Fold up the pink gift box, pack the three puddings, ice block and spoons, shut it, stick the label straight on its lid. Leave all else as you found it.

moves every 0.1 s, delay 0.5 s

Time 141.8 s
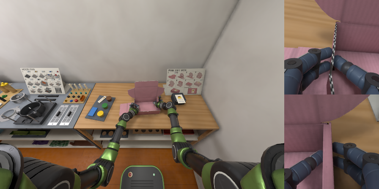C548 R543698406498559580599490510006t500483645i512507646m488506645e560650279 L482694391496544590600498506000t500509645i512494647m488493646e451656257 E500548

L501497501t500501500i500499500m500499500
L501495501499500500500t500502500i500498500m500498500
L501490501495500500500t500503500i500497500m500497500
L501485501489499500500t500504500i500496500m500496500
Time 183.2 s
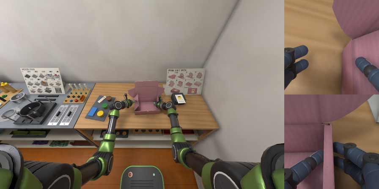C548 R543697406498558581599489510006t500484645i512508646m488506645e559650278 L472681393500568573599492508071t500545645i512457646m488457646e449654266 E500548

L511513508502501509500t500499500
L508512507501501508500t500498500
Lt500497500
L502504503500500503500t500497500
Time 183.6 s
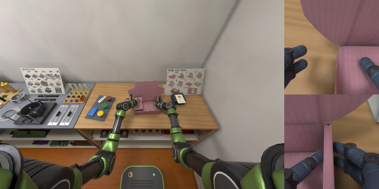C548 R543697406498559581599489510006t500484645i512508646m488506645e559650278 L479681397492561579600503508079t500552645i512456646m488456646e452654267 E500548

L500502502t500496500
hold
Lt500496501
hold
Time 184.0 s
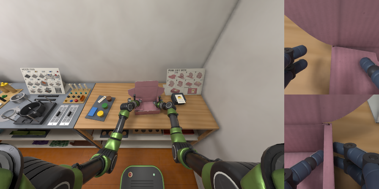C548 R543697406498558581599489510006t500484645i512508646m488506645e559650278 L482685399487558580599512508078t500551645i512456646m488456646e454653269 E500548

Lt500497500
Lt500498500
Lt500497500i500503500m500503500
L502505503500500502500t500495500i500505500m500505500
